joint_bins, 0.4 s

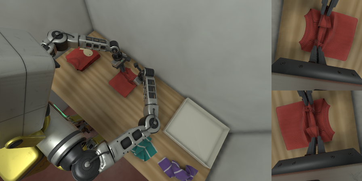R joints 69 21 -76 64 -94 74 -51, 543 -63 837, -1 34 -94, 100 0 -1, 7. L joints 85 20 -106 64 -70 59 -53, 544 62 839, 0 -34 -94, -100 -1 0, 3. Torso joints 404. Base. Camera 210 -258 1653, 31 17 -94, 64 -77 8

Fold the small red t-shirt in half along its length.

125 122 127 113 128 123 119 18 120 120 130 110 130 128 117 1 128 128 128 128
